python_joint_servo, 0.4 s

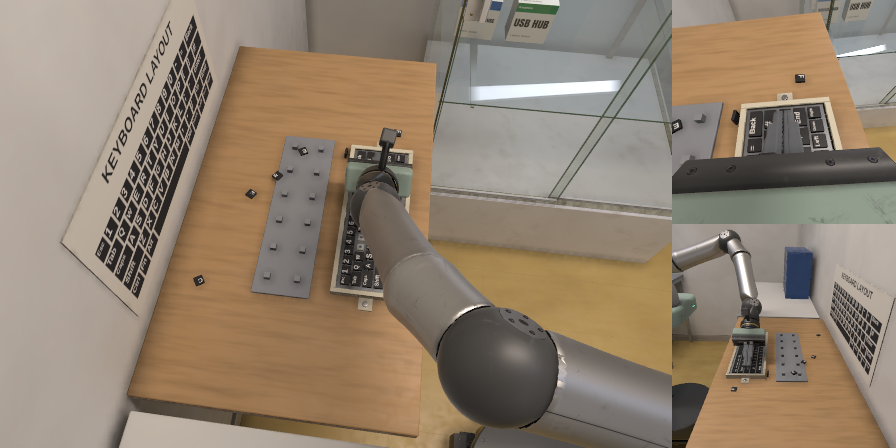R joints -2 64 -50 95 141 -14 110, 512 -474 881, 0 -83 -56, -100 0 0, 0. Torso joints 520. Base. Camera 514 108 1652, 7 -49 -87, -99 -13 -1
arm.servo_j([-0.035, 1.124, -0.873, 1.653, 2.462, -0.242, 1.921])
arm.gripper.move(0.000)
torso.move(0.520)
base.move(0.000, 0.000, 0.000)

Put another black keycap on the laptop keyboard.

arm.servo_j([0.221, 1.011, -0.683, 1.544, 2.445, -0.312, 1.733])
arm.gripper.move(0.022)
